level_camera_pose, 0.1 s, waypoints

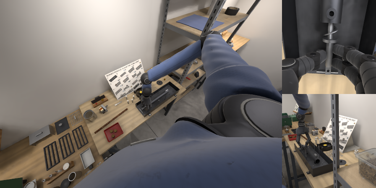R 44 842 439, 0 100 0, 60 0 -80, 8, tips 0 -15 176, 15 15 178, -15 15 177. Base. Head -24 55. Camera 1727, 0 82 57, 100 0 0
R511711360500600500560500420008t500500500i500500500m500500500 B500500500 E500500

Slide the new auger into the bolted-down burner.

R515710363500600500560500420000t500516493i500487495m500488495 B500500499 E496498
